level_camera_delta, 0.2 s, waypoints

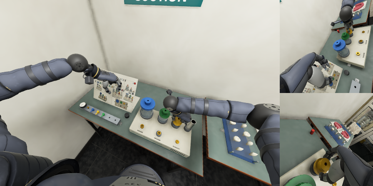R 255 560 291, 0 100 0, 100 0 -1, 52, tips 15 13 124, 24 80 125, 6 80 125, -10 41 66, -21 40 59. L -155 390 387, 0 100 0, -88 0 -48, 34, tips 15 -22 125, 24 -71 125, 7 -71 126, -10 -41 65, -21 -39 60. Base. Camera 1470, 0 73 68, 100 0 0

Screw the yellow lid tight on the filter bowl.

R501500501500468500499t500500500i500500500m500500500r500499501l501500500 L500500500500500500499t500500500i500500500m500500500r500500499l500500500 B500500500
